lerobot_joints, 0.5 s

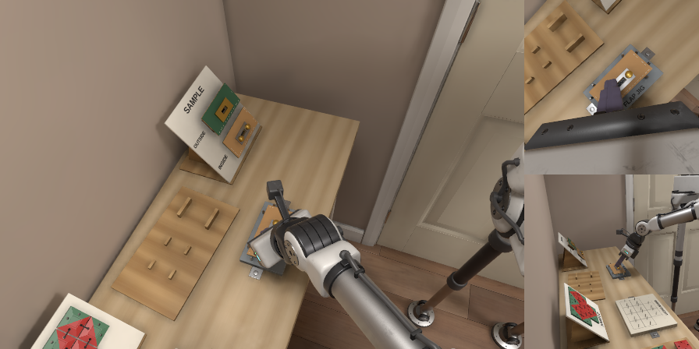R joints -89 108 100 139 -89 -36 170, 632 31 49, 43 -38 -82, -66 -75 1, 0. Torso joints 565. Camera 520 345 715, 19 -55 -81, -97 -24 -6
{"j1.pos": -88.8, "j2.pos": 107.7, "j3.pos": 99.8, "j4.pos": 138.8, "j5.pos": -89.4, "j6.pos": -35.7, "j7.pos": 169.8, "grip.pos": 0, "t1.pos": 565.2}

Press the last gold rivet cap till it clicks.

{"j1.pos": -87.7, "j2.pos": 106.6, "j3.pos": 102.2, "j4.pos": 138.4, "j5.pos": -86.3, "j6.pos": -35.3, "j7.pos": 168.5, "grip.pos": 0, "t1.pos": 564.5}
